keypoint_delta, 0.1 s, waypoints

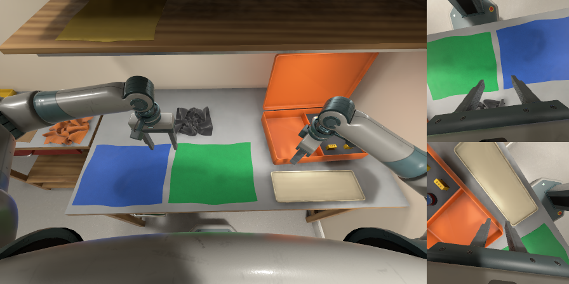R 329 620 315, 1 100 0, -70 1 -71, 41. L -189 578 340, 0 100 -1, -100 0 0, 78. Base. Head 0 58. Camera 1535, 0 85 53, 100 0 0

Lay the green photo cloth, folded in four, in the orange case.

R444504481505500495497500505 L525515511509500500493499500 B500500500 E499500
